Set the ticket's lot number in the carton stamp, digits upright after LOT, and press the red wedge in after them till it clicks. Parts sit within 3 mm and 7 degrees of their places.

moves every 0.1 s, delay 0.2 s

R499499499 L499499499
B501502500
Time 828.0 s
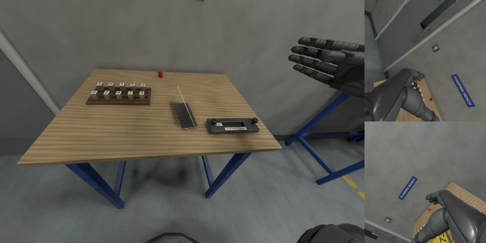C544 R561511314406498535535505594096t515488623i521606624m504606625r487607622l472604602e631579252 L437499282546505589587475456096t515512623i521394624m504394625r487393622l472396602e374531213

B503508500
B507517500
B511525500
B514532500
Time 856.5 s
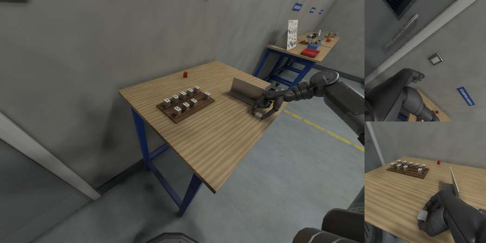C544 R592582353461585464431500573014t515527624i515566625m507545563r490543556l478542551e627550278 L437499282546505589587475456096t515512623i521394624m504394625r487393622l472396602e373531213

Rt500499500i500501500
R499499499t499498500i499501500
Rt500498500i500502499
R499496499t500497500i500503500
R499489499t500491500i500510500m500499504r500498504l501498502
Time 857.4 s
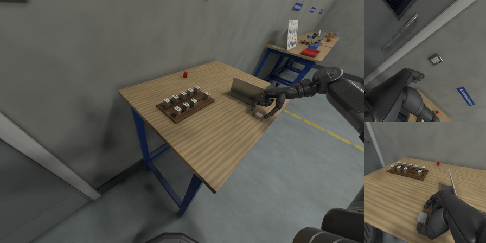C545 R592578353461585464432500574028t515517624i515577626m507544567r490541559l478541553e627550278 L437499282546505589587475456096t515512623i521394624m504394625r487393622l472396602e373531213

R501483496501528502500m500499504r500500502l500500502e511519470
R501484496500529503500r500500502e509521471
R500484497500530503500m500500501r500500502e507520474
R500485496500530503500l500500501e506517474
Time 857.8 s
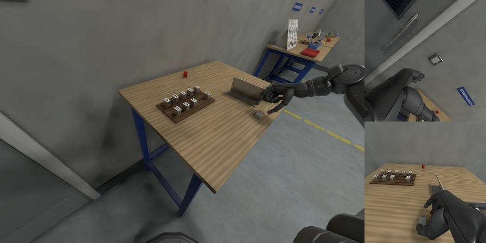C545 R592571352449584479460498592029t515517624i515577626m507544573r490541564l478540557e631554269 L437499282546505589587475456096t515512623i521394624m504394625r487393622l472396602e373530213

R500486495500530503500r500499501e504516477
R502487493500530503500r500499501e503513479
R503488492500530503500l501500501
R504497490500530503500
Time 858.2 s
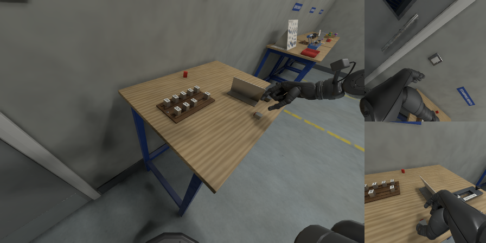C544 R592566352442582502500497600029t515517624i515577626m507544574r490541566l478540558e634562259 L437499282546505589587475456096t515512623i521394624m504394625r487393622l472396602e373531213

R503504491500530503500l501499501
R502510493500530503500
R500512495500530503500e500504490
R499513496500528502500
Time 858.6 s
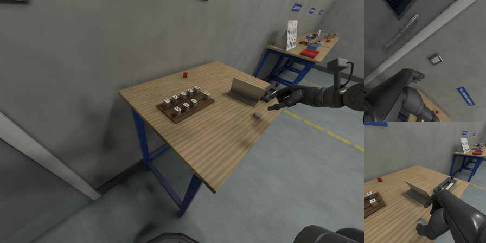C544 R594566350445579526541498591029t515517624i515577626m507544574r490540566l479539560e635566250 L437499282546505589587475456096t515512623i521394624m504394625r487393622l472396602e373531213

R498514498500525502500
R498516499500516502500
R499515499500507501500
R500510499
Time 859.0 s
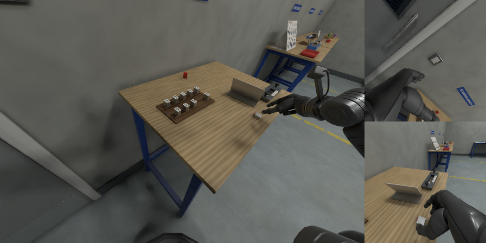C544 R594572350456578545571499571029t515517624i515577626m507544574r490540566l479539560e635566248 L437500282546505589587475456096t515512623i521394624m504394625r487393622l472396602e373531213

R500505499
hold
hold
hold
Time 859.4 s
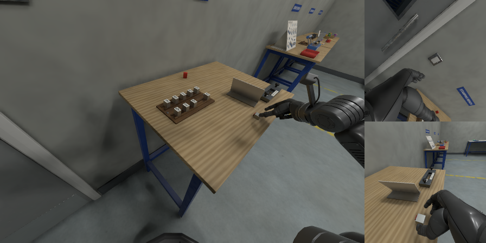C544 R594576350457578546573500569029t515517624i515577626m507544574r490540566l479539560e635566246 L437500282546505589587475456096t515512623i521394624m504394625r487393622l472396602e373531213

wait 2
R499507500500499500500t500505500i500494500
R499515500
R500517499i500494500
R500513499t500504500i500494500
R499507499i500494500
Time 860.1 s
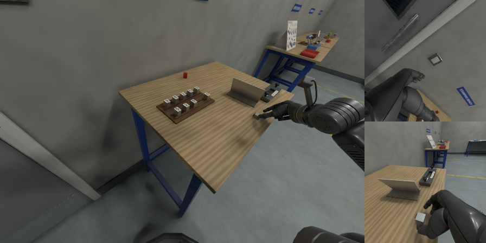C544 R594579350456578546572500569024t515520624i515573626m507544574r490540566l479539560e635566245 L437500282546505589587475456096t515512623i521394624m504394625r487393622l472396602e373531213

R499503499t500503500i500494500
Rt500504500i500494500
Rt500504500i501494500
Rt500504500i501493500
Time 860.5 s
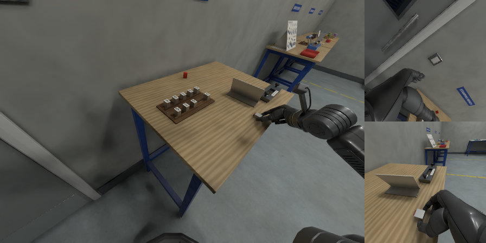C544 R594583350456578545572500569017t515523624i515566626m507544574r490540566l479539560e635567244 L437500282546505589587475456096t515512623i521394624m504394625r487393622l472396602e373531213

Rt499500500i500497499
Rt500508498i501491497m500500499r500500499l500500499
Rt501516496i502485494m500500497r500500497l500500497
Rt502522494i503481493
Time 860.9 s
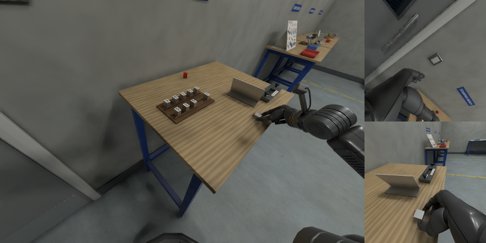C544 R594583350456578546572500569013t515525625i516562626m507544574r490540566l479539560e635567244 L437500282546505589587475456096t515512623i521394624m504394625r487393622l472396602e373531213

R500498500t502520494m500500497r500500497l501500497
R500490499t502521494i503481493m500500497r500500497l501501497e499502504
R499480499m500500497r500500497e499500508
R499469499m500500497r500500497l500500498e500498510
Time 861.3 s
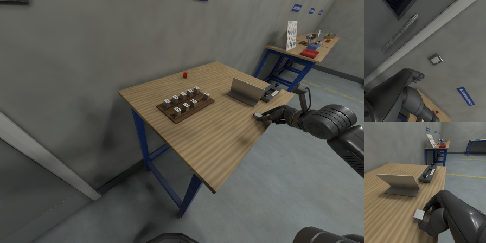C544 R594583350456578545572500569010t515527624i515560625m507544571r490540563l479539557e635567244 L437500282546505589587475456096t515512623i521394624m504394625r487393622l472396602e373531213

R499461500500499499500m500500497r500500497l500500498e500494515
R499459500500495493500e500491518
R499462502499490486500m500500497r500501498l500501498e499489522
R503471509499487481500
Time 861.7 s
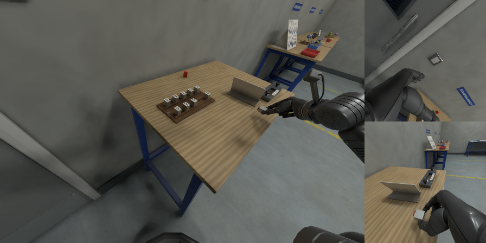C545 R595572349456578545572500569010t515527624i515560625m507544567r490540560l479540554e635565247 L437499282546505589587475456096t515512623i521394624m504394625r487393622l472396602e374531213

R508480517500485479500t503520494m500500497r500501498
R512490523500484477500
R513495526500483476500m500501498r499501499l500501499
R514498527500484476500
